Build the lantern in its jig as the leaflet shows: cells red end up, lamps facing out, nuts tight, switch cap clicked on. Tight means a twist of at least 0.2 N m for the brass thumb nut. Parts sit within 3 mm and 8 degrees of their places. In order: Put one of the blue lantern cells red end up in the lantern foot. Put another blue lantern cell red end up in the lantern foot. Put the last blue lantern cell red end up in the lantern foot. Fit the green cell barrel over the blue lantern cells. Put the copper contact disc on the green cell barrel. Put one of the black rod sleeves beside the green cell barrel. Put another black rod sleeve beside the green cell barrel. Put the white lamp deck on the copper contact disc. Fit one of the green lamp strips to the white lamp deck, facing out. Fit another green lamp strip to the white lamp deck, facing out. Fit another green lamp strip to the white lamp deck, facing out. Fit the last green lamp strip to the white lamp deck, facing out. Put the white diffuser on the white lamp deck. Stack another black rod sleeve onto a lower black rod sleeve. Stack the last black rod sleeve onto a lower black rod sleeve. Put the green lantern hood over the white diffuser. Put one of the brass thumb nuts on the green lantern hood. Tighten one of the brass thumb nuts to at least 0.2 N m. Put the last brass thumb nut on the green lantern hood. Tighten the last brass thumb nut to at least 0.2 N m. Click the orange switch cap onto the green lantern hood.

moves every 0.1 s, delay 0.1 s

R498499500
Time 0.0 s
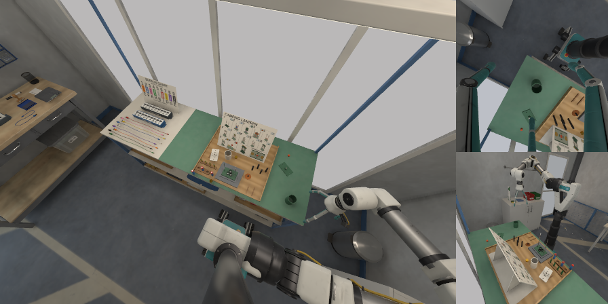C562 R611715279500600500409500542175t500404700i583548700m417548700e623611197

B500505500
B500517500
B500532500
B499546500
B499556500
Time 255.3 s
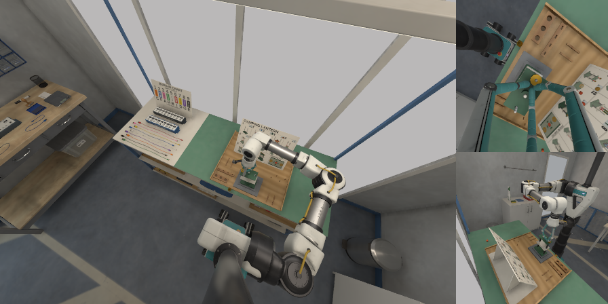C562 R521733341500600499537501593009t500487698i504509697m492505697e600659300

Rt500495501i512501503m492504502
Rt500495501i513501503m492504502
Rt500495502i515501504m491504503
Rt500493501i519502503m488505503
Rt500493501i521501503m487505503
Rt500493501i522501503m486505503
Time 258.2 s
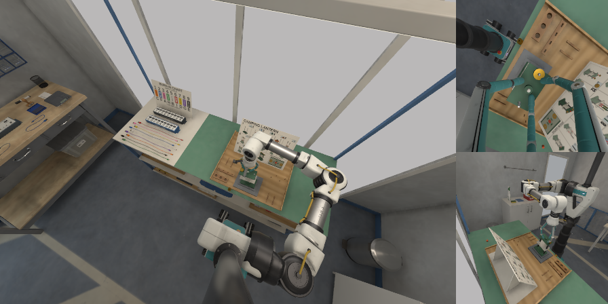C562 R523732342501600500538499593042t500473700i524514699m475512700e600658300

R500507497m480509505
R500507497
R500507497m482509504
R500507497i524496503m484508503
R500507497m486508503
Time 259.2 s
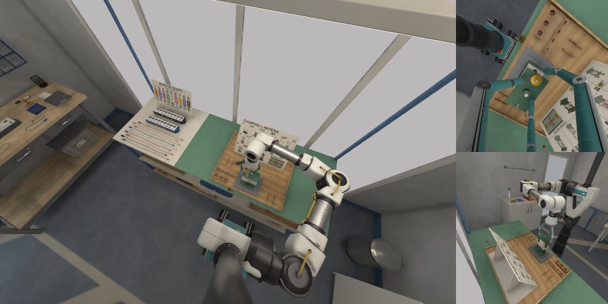C562 R526733339501600500537500593063t500473700i545509702m464519702e604659298

R504502497i479504498m508497499
R503501497i485503498m508496499
R502501497i487500498m509495499
R503501497i485499498m509495499
R503499498i484499497m507497498
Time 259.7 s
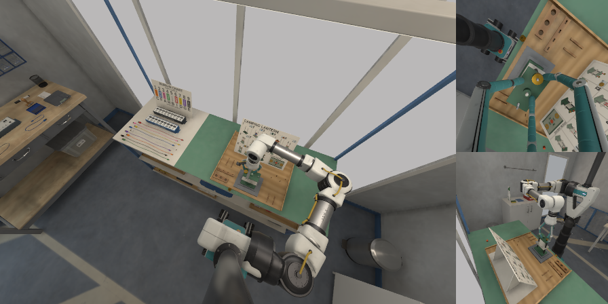C562 R528733338500600500536500593048t500473700i533514701m475514701e606659296

R503497498i482498497m503499499
R502495498i481498497
R502492498i481498497
R501491499i483498497m499500500
R501489499i486497497
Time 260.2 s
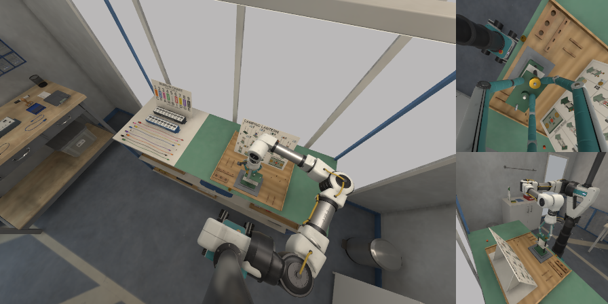C562 R528731338499600500536500593038t500473700i519514699m478513700e607658295

R500488499i491498498
R499488499i497498500
R498491499i500498500
Ri503498501
Ri506499501
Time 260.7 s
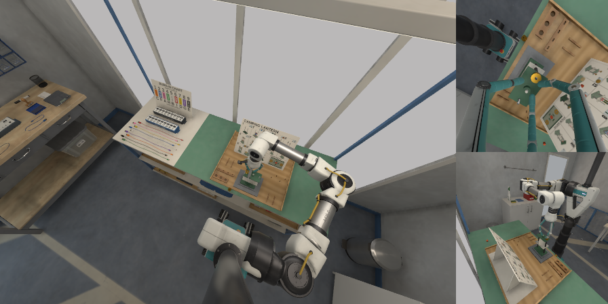C562 R528727338500600500537500593035t500473700i514512698m477513700e606656295

Ri508501501
R498499500
hold
hold
hold
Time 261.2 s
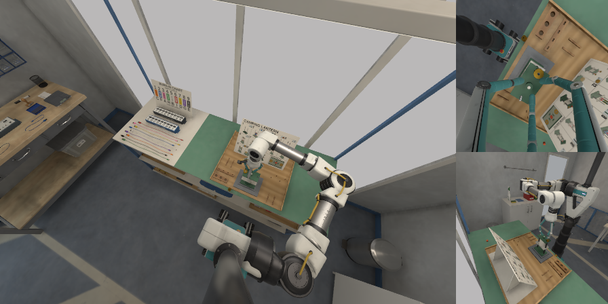C562 R528727338500600500536500593040t500473700i522513699m477513700e606656296

R494494497502497499500t500502500i499499500m502499500
R489490494504494498500t500506498i494496498m507496498
R477493487507488496500t500502500i499499500m502499500
R466501480510484494500t500503500i498499500m503498500
R456514474512479491500t500505499i494497499m506496498
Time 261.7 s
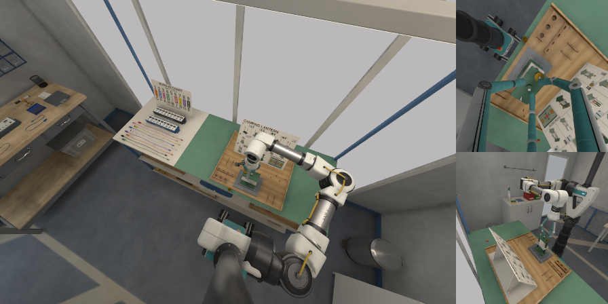C562 R521726334504600508523491597031t500478699i519511699m482511699e602654298

R450526471514476489500t500500501i501501501m499500500
R449536471515473487500t500498501i502501501
R451544472515472485500
R456550474514473484500t500499500
R461554476513473483500
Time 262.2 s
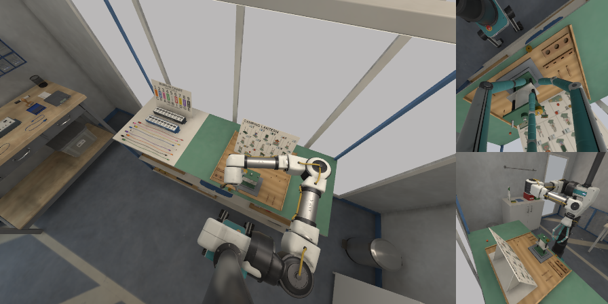C562 R504741326515594530486472595033t500477700i520511699m480511699e579655312

R467559479513474481500
R473561482512475480500
R481559487511477481500e429531508
R487554490509480482500e447543500
R493544494507485486500e465541496
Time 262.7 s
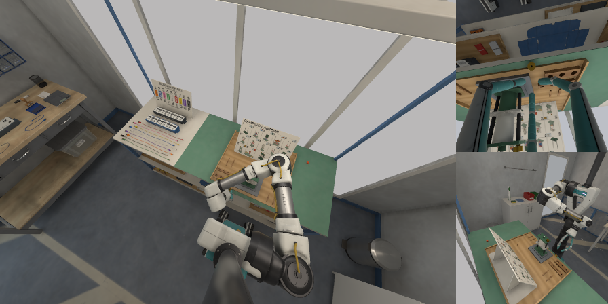C562 R496764321526581552446467578033t500477700i520511699m480511699e549666319

R496533496505490490500e480535495
R498522498e493528494
R498515499e502522495
R499509499500499499500e505514497
hold
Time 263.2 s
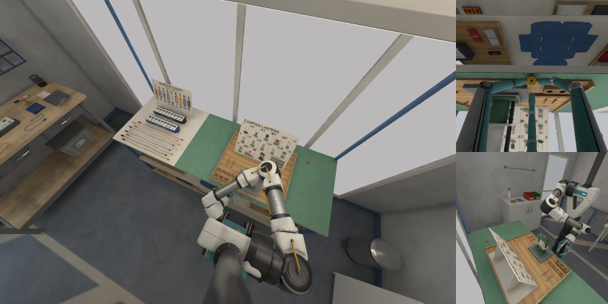C562 R495774320528577558437469571033t500477700i520511699m480511699e544678316

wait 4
R500499499
hold
hold
R501504502
R502508505
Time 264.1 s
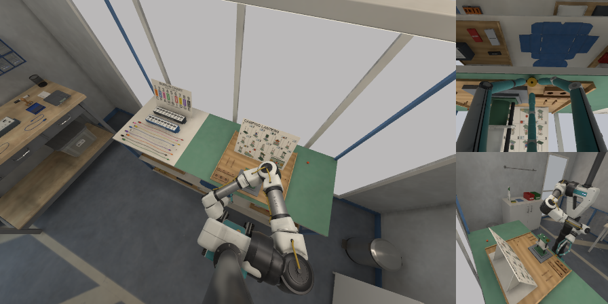C562 R495775320528577558436469571033t500477700i520511699m480511699e544678316

R503511507
R503510507
R502508506
R502506504
R501504503
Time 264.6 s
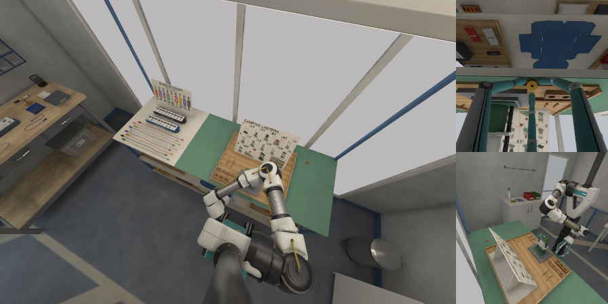C562 R496779323528577558436469571033t500477700i520511699m480511699e545679316

hold
Rt500499500
hold
Rt500504500i497497500m503498500
hold
Ri497497500m504498500
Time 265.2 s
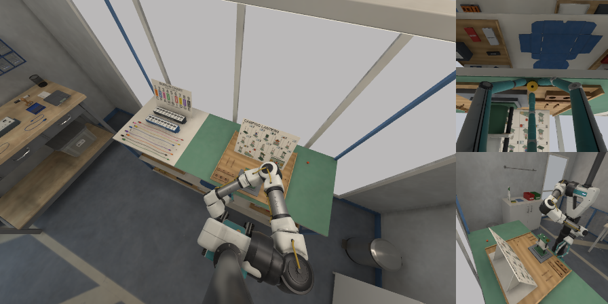C562 R496779324528577558436470571026t500481699i517510699m482510699e546679316

Rt500504500i497498500m503498500
Rt500504500i497498500m503498500
Rt500500501i501500500m503498500
Rt500501500i500499500m500501500
Rt500504498i495496498m505497498
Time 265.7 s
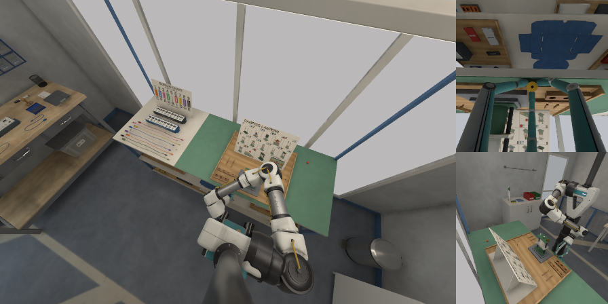C562 R496779324528577558436469571023t500483700i516510699m485509699e546679316

Rt500509497i489493496m510494496
Rt500511496i485491495m513492495
R499495499
R499488499
R499476499499500501500
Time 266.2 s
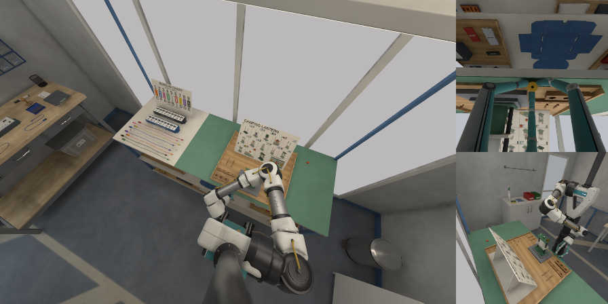C562 R496778323528577558436469571019t500485698i514509699m486508699e546679316

R500463500498501502500e515479504
R503450501494502504500e529470504
R508439504491504507500e545462502
R515433506487505509500e560458497
R523432507486505510500
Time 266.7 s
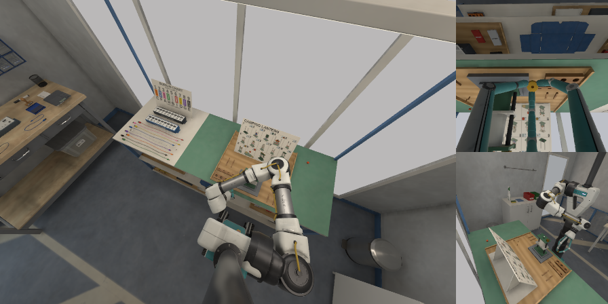C562 R499759324524584549441472576019t500485698i514509699m486507699e559666317

R530435508485505510500
R537438510485506510500i487490495m513494496
R543443511485506510500
R548447513485506510500
R553454514484506510500
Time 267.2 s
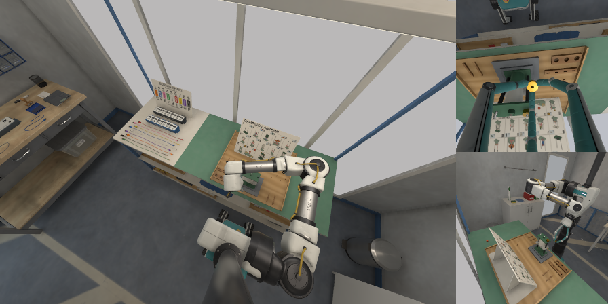C562 R513735327514595528451482585019t500485698i515509699m487508699e591651306

R557459515484507509500
R558468515484506508500
R556478514486506508500
R548490512488505506500
R535502509490504505500t500507498i488493496m509495497
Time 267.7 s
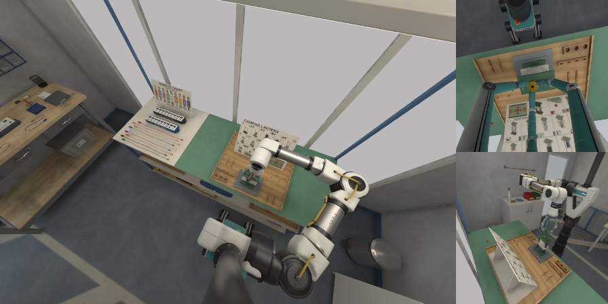C562 R536722331502600506460495592019t500485698i515509699m487508699e613649288

R521510505t500506499i490494497m507496498
R509512503496501501500i489494496
R502510501
hold
hold
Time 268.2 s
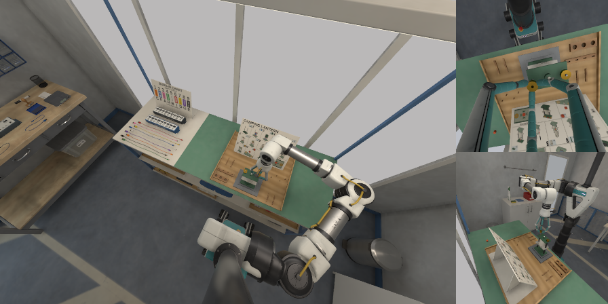C562 R541727332500600500462500593020t500484699i515509699m486508699e616652285

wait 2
R498500499
R498501500
R498502500
R499502500
R499502499
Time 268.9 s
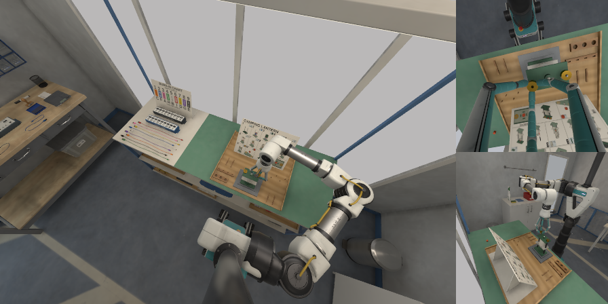C562 R541727333500600500462500593020t500484699i515509699m486508699e616653285

R499502499
R498503499
R498503499
R498504499
R499505499
